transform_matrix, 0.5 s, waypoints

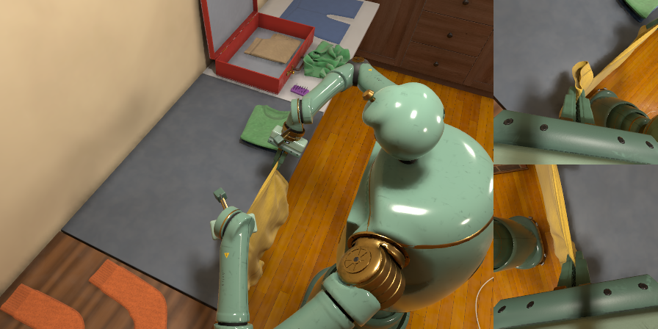R 424 -127 905, 18 32 -93, 98 -2 18, 3. L 435 163 949, 26 -44 -86, -80 -59 6, 3. Base. Camera 181 622 1862, 27 -57 -78, -90 -44 1
right matrix: -0.041 0.983 0.180 0.424 0.946 -0.020 0.323 -0.127 0.321 0.184 -0.929 0.905; gripper: 0.003
left matrix: 0.537 -0.802 0.261 0.435 -0.676 -0.595 -0.435 0.163 0.504 0.057 -0.862 0.949; gripper: 0.003
base: 0.000 0.000 0.000

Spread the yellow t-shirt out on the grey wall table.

right matrix: -0.043 0.982 0.184 0.473 0.946 -0.019 0.324 -0.126 0.322 0.188 -0.928 0.886; gripper: 0.005
left matrix: 0.539 -0.799 0.268 0.493 -0.673 -0.599 -0.433 0.163 0.507 0.053 -0.860 0.928; gripper: 0.006
